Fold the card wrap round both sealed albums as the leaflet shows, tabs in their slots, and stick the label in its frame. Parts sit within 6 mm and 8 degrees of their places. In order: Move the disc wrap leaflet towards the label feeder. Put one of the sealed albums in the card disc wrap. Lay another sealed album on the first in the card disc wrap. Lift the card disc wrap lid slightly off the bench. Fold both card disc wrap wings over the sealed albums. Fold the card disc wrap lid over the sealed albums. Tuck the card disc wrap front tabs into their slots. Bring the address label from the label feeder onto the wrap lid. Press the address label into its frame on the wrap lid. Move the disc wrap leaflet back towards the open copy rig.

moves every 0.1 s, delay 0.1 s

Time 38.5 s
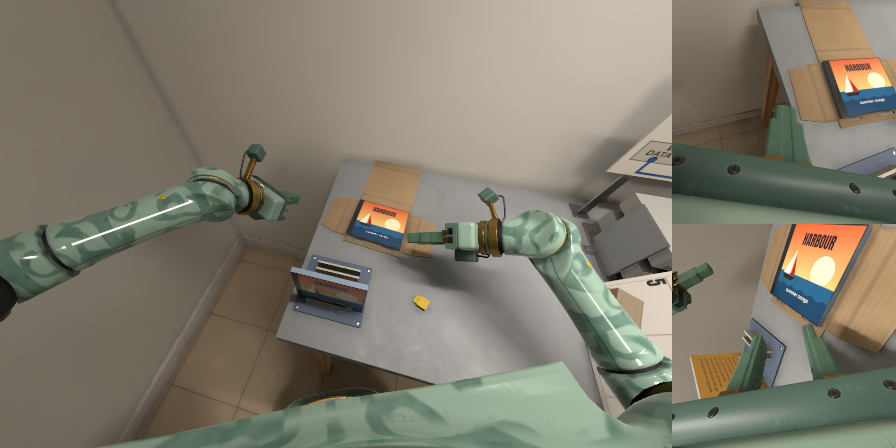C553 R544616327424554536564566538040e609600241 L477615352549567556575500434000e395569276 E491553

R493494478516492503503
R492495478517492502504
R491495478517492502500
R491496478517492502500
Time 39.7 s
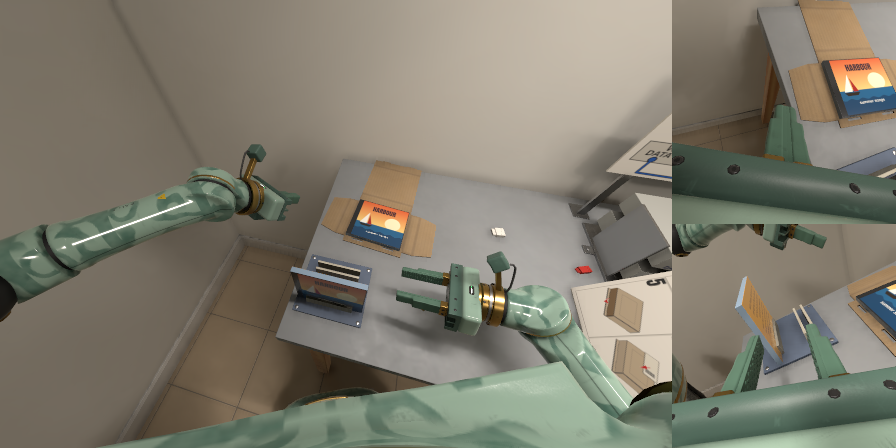C553 R531613299407517533536517592047e601598212 L477615352549567556575500434000e395569276 E491553

R480507484513493501500
R475510485510495501500
R483507491
R495502496501499500500
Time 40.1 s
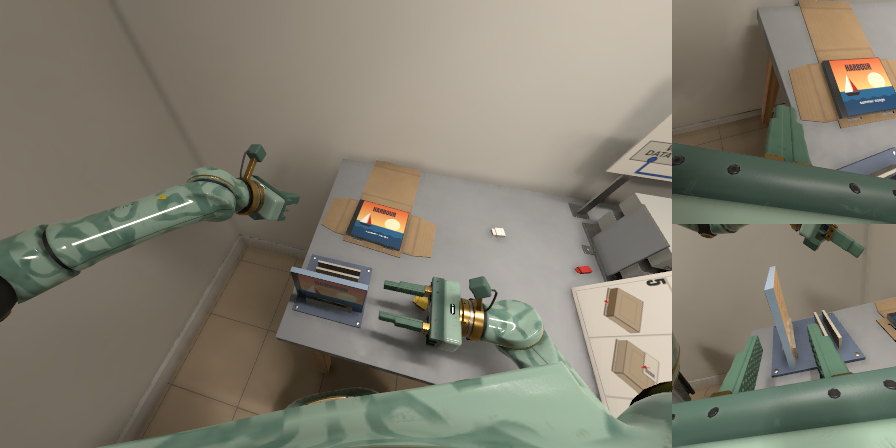C553 R522617293404510527527501596050e598600210 L477615352549567556575500434000e395569276 E491553

R500500499
hold
R499500500
R492503502e492506502
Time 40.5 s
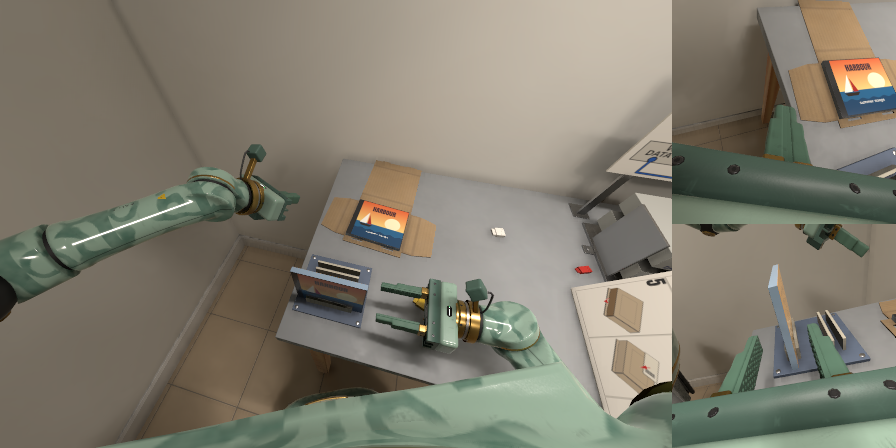C553 R522617293404510527527500596050e597600210 L477615352549567556575500434000e395569276 E491553

R484507505
R478506507
R476504507
R485501503
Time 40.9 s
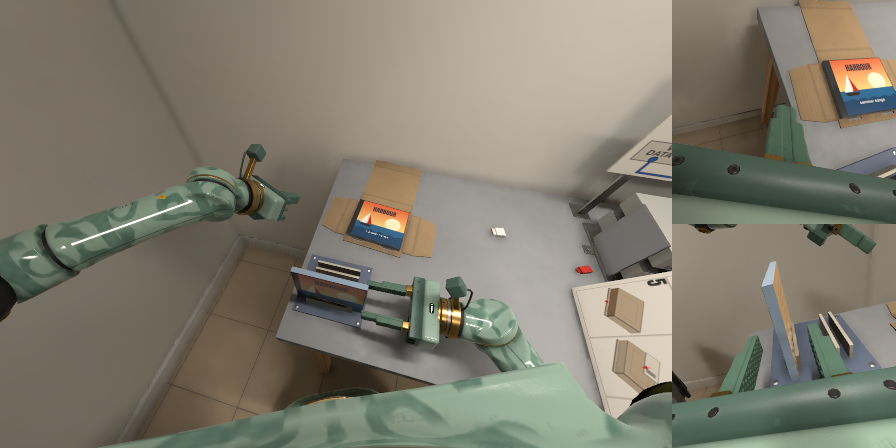C553 R514619295404510526527501596050e593604212 L477615352549567556575500434000e395569276 E491553

R495500501
hold
R501500499500500500460
R500500499500500500460
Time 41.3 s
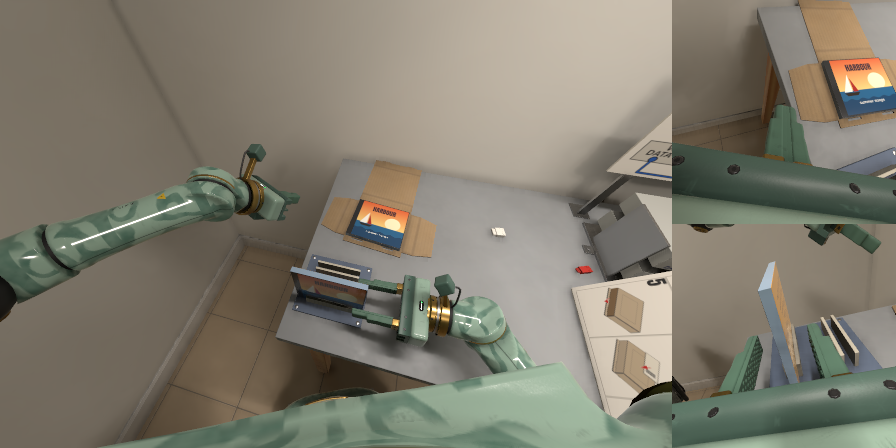C553 R511619296404510527527501596050e590605214 L477615352549567556575500434000e395569276 E491553

R500500499500500500460
R500499500500500500482
hold
hold
